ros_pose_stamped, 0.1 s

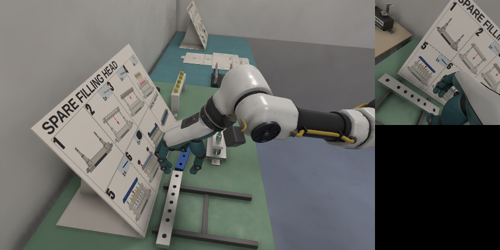R 637 -344 98, 0 0 -100, 92 -39 0, 41, tips 15 19 124, 23 75 125, 6 75 125, -10 40 66, -21 39 59. Base. Camera 737 -9 470, -25 -77 -59, -96 27 6
pose: {position: {x: 0.6373, y: -0.3437, z: 0.0979}, orientation: {x: -0.833, y: -0.553, z: -0.001, w: 0.002}}
gripper: {position: 0.0410}
thumb: {thumb_x: 0.0147, thumb_y: 0.0189, thumb_z: 0.1242}
index: {index_x: 0.0234, index_y: 0.0749, index_z: 0.1254}
middle: {middle_x: 0.0063, middle_y: 0.0749, middle_z: 0.1254}
ring: {ring_x: -0.0097, ring_y: 0.0402, ring_z: 0.0659}
little: {little_x: -0.0210, little_y: 0.0394, little_z: 0.0594}
base: {forward: 0.0000, left: 0.0000, turn_left: 0.000}

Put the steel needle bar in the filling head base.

pose: {position: {x: 0.6624, y: -0.3171, z: 0.0762}, orientation: {x: -0.836, y: -0.549, z: -0.001, w: -0.002}}
gripper: {position: 0.0411}
thumb: {thumb_x: 0.0147, thumb_y: 0.0190, thumb_z: 0.1242}
ring: {ring_x: -0.0098, ring_y: 0.0403, ring_z: 0.0657}
little: {little_x: -0.0215, little_y: 0.0394, little_z: 0.0589}
base: {forward: 0.0001, left: 0.0000, turn_left: 0.000}
